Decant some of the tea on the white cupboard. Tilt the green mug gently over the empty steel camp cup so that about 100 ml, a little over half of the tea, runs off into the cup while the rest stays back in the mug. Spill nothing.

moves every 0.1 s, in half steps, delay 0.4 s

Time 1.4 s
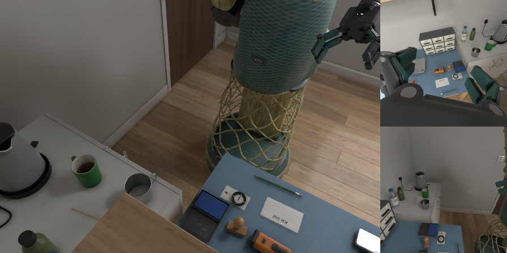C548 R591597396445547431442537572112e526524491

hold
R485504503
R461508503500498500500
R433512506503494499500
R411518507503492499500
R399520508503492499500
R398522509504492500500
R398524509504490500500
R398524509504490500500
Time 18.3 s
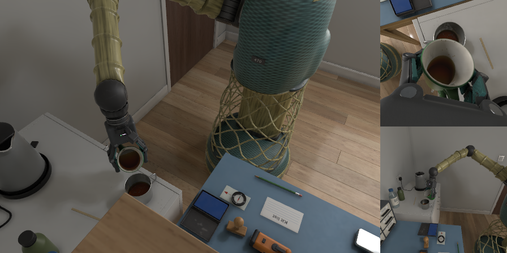C548 R453680380510597478408500460077e435581505

R494498503483500493500
R489498503480498491500
R485498503476498489500
R480498503473498487500
R473500503472496484500
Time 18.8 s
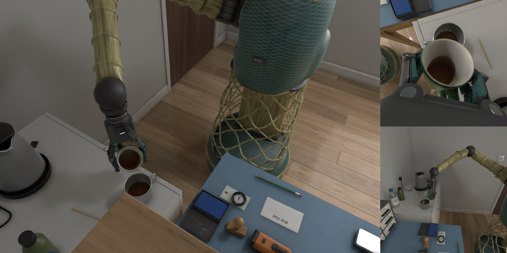C548 R453680380513595471408500460077e432583510

R469504501470496483500
R463504500469496485500
R457506499469494485500
R448508498469492485500
R436514499473490487500
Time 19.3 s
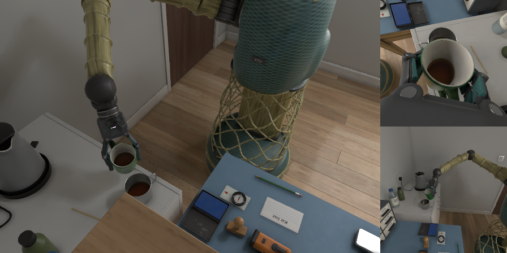C548 R447681381524584452410501457077e423593521

R426520497480490491500
R424526496488488493500
R434528495495490497500
R443532495497494501500
R458530497499496502500
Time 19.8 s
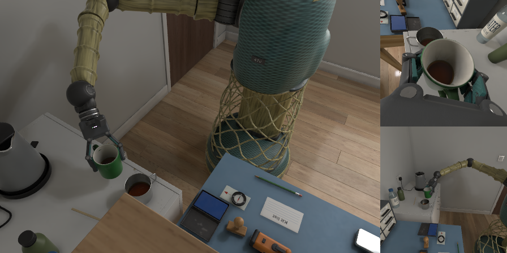C548 R433684380538565434413501451077e414617535

R471530498
R486524497
R497516498
R500506500
hold
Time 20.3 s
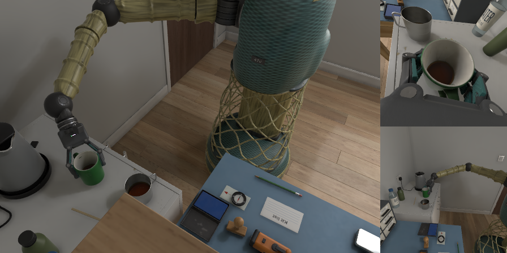C548 R418693379544562435417501444077e413632534

hold
R500498500
hold
hold
hold
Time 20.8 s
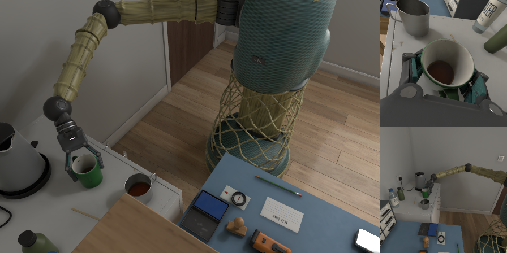C548 R416696379544562435417501444077e413634532

hold
hold
hold
hold
R502498501500500500535
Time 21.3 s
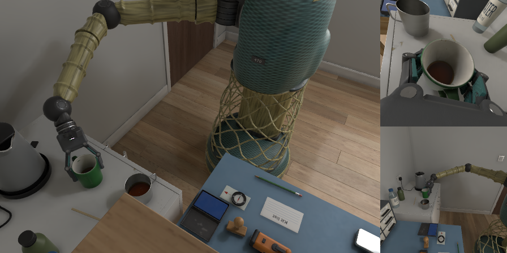C548 R416696379544562435417501444077e413634532

hold
hold
hold
R501500498
hold
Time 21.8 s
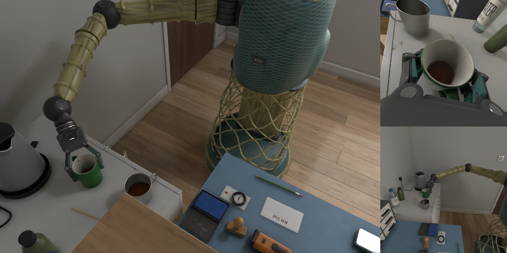C548 R416696379544562435417501444082e413634532

R501496503
R492486514
R482472529
R474456543
R468444549
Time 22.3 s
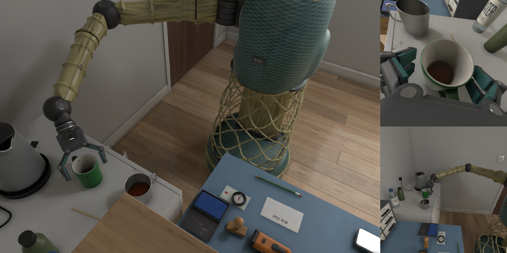C548 R416696379544562435417501444112e413634532

R468434549
R469430547
R475426541500498500500
R479426534
R485438523
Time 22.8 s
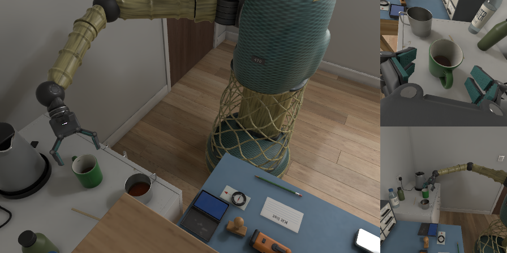C548 R410685389544562435417501445112e412631541

R491454516
R496474507
hold
hold
hold
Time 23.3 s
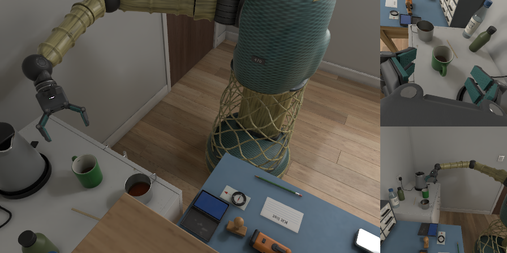C548 R403667398544562435417500444112e412625551

R503498499
hold
R504498497
hold
hold
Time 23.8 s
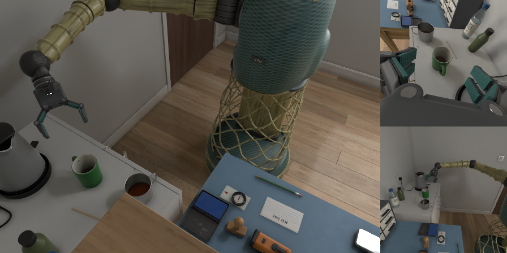C548 R403665398544562435417501444112e412624551

hold
hold
hold
hold
hold
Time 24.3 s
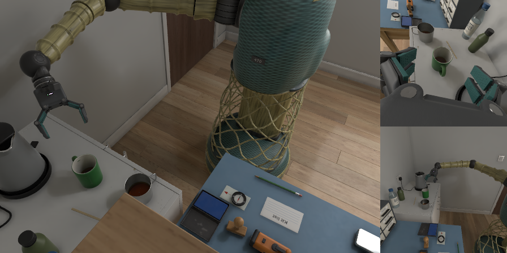C548 R403665398544562435417501444112e412624551

hold
hold
hold
hold
hold
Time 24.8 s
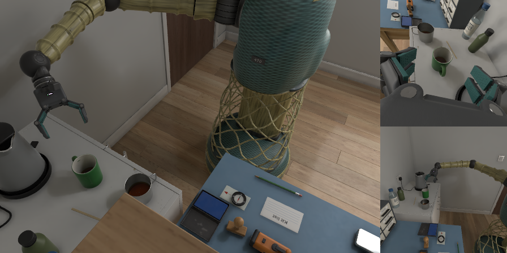C548 R403665398544562435417501444112e412624551

hold
hold
hold
hold
hold
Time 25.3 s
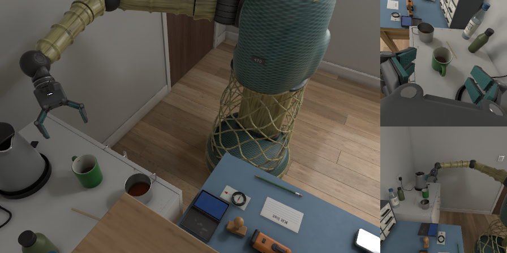C548 R403665398544562435417501444112e412624551

hold
hold
hold
hold
hold
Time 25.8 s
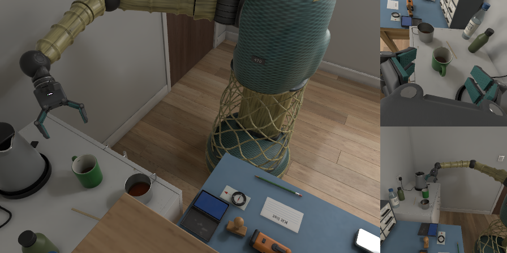C548 R403665398544562435417501444112e412624551

done
